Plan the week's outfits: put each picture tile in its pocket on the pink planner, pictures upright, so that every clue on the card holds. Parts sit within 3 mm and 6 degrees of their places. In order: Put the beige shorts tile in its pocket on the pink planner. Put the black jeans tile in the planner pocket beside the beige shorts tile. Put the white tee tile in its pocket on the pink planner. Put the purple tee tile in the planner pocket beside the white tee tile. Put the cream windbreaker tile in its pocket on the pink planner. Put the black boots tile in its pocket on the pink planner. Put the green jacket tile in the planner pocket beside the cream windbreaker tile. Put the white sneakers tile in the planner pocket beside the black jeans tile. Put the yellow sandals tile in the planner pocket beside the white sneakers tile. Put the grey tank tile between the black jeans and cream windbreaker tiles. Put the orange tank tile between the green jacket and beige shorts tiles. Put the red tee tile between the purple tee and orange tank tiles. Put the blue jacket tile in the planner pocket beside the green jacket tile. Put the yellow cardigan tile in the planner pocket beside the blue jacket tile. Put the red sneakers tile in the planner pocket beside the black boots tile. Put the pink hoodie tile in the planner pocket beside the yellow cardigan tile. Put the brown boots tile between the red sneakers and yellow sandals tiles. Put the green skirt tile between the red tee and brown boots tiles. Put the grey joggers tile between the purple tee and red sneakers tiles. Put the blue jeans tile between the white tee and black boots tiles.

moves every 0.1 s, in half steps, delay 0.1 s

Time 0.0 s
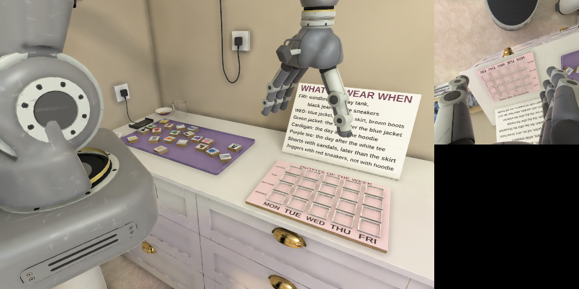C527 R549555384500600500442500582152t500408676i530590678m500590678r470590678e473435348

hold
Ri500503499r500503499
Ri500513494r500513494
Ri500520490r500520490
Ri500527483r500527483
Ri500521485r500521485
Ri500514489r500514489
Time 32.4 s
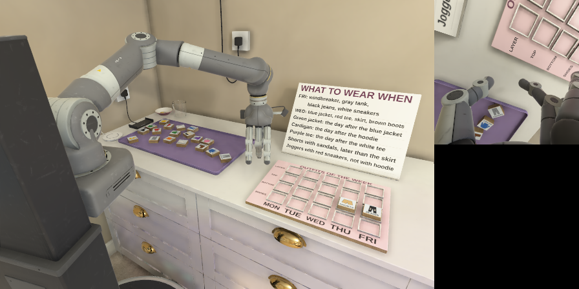C527 R531618473506600495485496401051t500461676i530625657m500536678r470624657e433529481

R413498593499488504500e419498513
R415500594501486504500
R415502594502486502500
R413500593500486502500
R413500593499486504500
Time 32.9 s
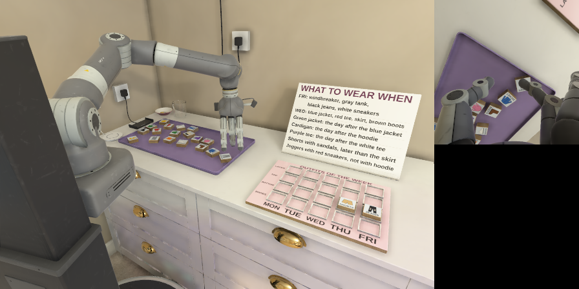C527 R509618496505600496496496400051t500461676i530625657m500536678r470624657e410529483

R415500594501486504500e441508499
R415500594502486502500
R413500593502486502500
R413500593502486502500
R416500592502486502500
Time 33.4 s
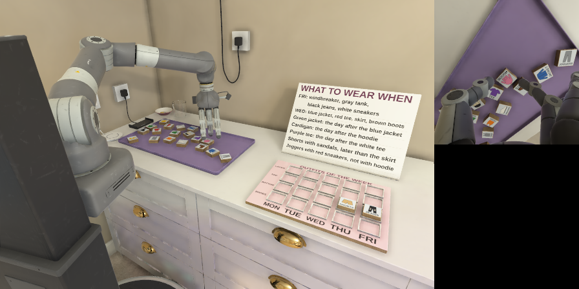C527 R485618522503600496510496401051t500461676i530625657m500536678r470624657e395531482

R413500593500486502500e467518499
R415502594500486502500e475522501
R415506594502486502500e483524502
R418510590502488502500
R421512585502488502500
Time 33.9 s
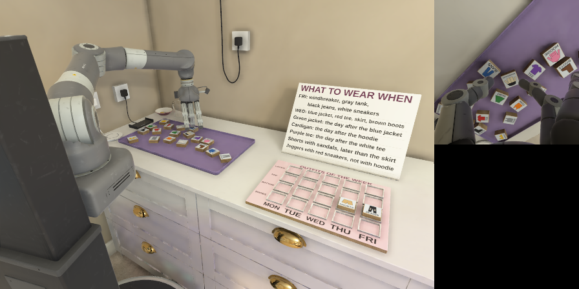C527 R459620550502600496523495403051t500461676i530625657m500536678r470624657e389538483

R433516571502490502500
R451518555503492503500
R470514534503494503500
R486510517
R496504507
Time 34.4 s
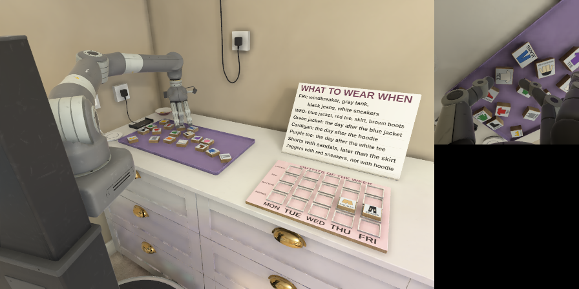C527 R449623561501600496529496404051t500461676i530625657m500536678r470624657e391542484

hold
hold
R500500500
R500502500
R500512498
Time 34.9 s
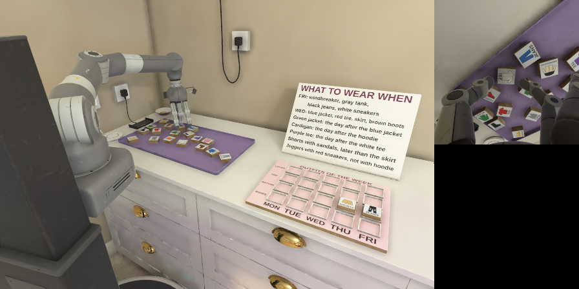C527 R449624561501600497529497404051t500461676i530625657m500536678r470624657e391543484

R500522498
R500526500
R502524500
R502518498
R500512498
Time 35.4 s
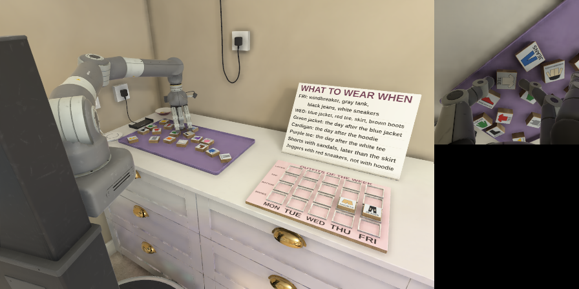C527 R449630561501600497529497404051t500461676i530625657m500536678r470624657e391545484

hold
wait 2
Rt500505500m500495500
hold
Rt500505500
Rt500506500m500495500
